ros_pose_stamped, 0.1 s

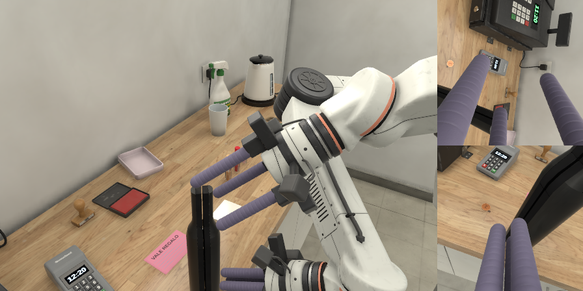R 672 -21 154, 70 -56 -45, 7 -58 81, 9. L 701 -5 369, 82 -14 -56, 55 -10 83, 63. Camera 787 349 680, -21 -83 -52, -97 25 0
right_pose: {position: {x: 0.6722, y: -0.0213, z: 0.1545}, orientation: {x: 0.828, y: 0.200, z: 0.320, w: 0.414}}
right_gripper: {position: 0.0091}
left_pose: {position: {x: 0.7013, y: -0.0052, z: 0.3691}, orientation: {x: 0.676, y: 0.569, z: 0.302, w: 0.359}}
left_gripper: {position: 0.0631}

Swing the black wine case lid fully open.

right_pose: {position: {x: 0.6718, y: -0.0207, z: 0.1520}, orientation: {x: 0.830, y: 0.196, z: 0.319, w: 0.413}}
right_gripper: {position: 0.0001}
left_pose: {position: {x: 0.6960, y: -0.0503, z: 0.3631}, orientation: {x: 0.676, y: 0.567, z: 0.302, w: 0.360}}
